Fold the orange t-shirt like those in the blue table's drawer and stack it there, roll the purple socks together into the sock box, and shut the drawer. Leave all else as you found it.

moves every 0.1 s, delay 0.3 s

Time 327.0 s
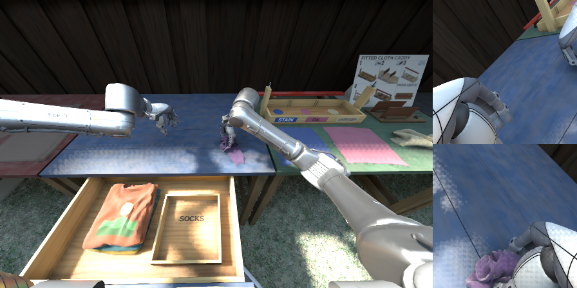C545 R516619372509595472454529584017t517537632i524570634m507571635r489569631e589599317 L452598373504599510464511407035t514475635i525424636m506424635r488423632e368529297 E500545

Rt500506498i500496499m500497499r500497500
Rt500504499i500497499
Rt499502500i500498500m500498500
Rt499500500i500499500
Rr500499500
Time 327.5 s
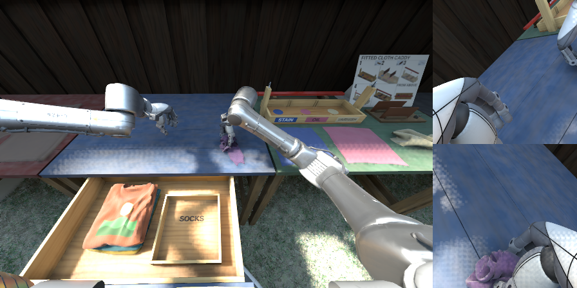C545 R516619372511595469455532583013t517538633i525567634m507569635r489566631e588598318 L452598373504599510463511408035t514475635i525424636m506424635r488423632e368529297 E500545

Ri500499500
Rt500501500r500499500
R501499499504500502500t499500500i500500501r500501500
R502500497509500504500t499497501i500501500m500501500r500504500
R503500496512501506500t499496501i500502500m500502500r500507500
R503500496512501507500i500501500m500501500r500504500
R503501496509500506500t499495500i500504500m500504500r500506500
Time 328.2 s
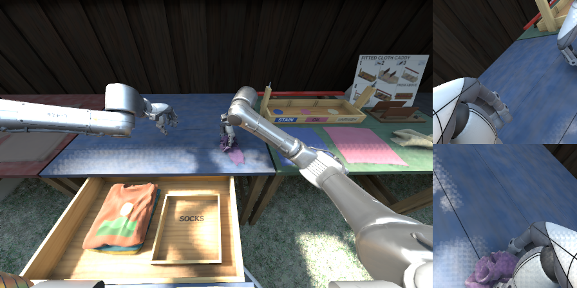C545 R516619372510595471454530584016t516536634i525568635m507568635r489564631e588598318 L452598373504599510464511407035t514475635i525424636m506424635r488423632e368529297 E500545

R502501496507500504500t499491499i500506500m500507500r500507500
R502500497505500503500t498490499i500506500r500507500
R502500497505499502500i500504500
R503500497505499502500t500499500
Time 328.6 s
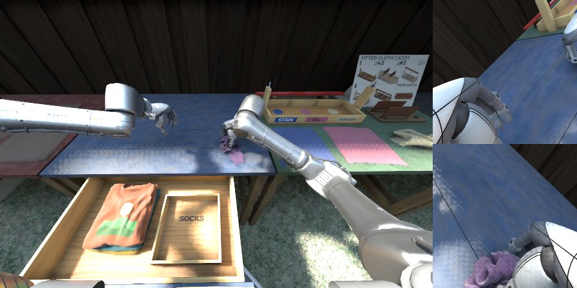C545 R516620372501599486453513587023t515531635i525570635m507570635r489570631e594604312 L452598373504599510463511408035t514475635i525424636m506424635r488423632e368529297 E500545

R502500496505499503500i500502500m500502500r500502500
R502499496t500498500i500505500m500505500r500505500
R502499497502500501500t499494500i500508500m500508500r500508500
R502499497502500501500t499491500i500509500m500509500r500509500
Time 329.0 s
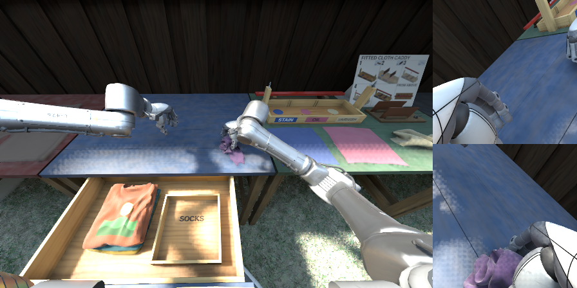C545 R517620371499600493452506588038t514522634i525576635m507576635r489577632e597607308 L452598373504599510463511407035t514475635i525424636m506424635r488423632e368529297 E500545

R502500496
R503499496501499501500
R503499497501499501500
R502499497
